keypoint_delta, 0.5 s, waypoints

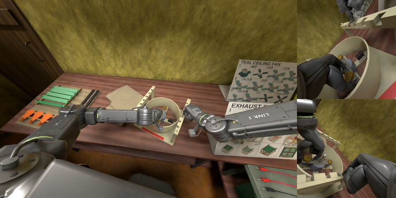R 191 469 303, -10 94 34, -24 -35 90, 0, tips 18 37 68, 14 43 105, 5 37 63, -9 34 55, -19 32 50. L 56 554 318, 3 100 5, -57 6 -82, 16, tips 13 -19 104, 13 -60 106, 5 -37 63, -8 -34 56, -18 -33 50. Base. Head 14 49. Camera 1416, 0 75 66, 100 0 0

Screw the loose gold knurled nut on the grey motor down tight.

R501508502500501496500501496t500500501i500499499m500500500r500500501l500500501 L499502503504499515501501471t501479493i503524492m500500497r500500498l501500498 B500500500
